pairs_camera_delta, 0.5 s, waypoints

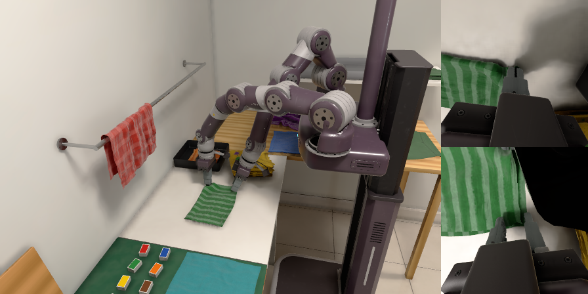R 65 166 1329, -33 79 52, 20 -47 86, 33. L -55 150 1367, 3 90 43, 33 -41 85, 2. Base. Camera 1565, -5 -88 -48

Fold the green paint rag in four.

R: position x=+1 y=+8 z=+4 rotation rx=+0.3 ry=-0.6 rz=+1.1 | L: position x=+0 y=+0 z=+0 rotation rx=+0.1 ry=+0.0 rz=+0.1 grip=-2 | base forward=+0 left=+0 turn_left=+0.0
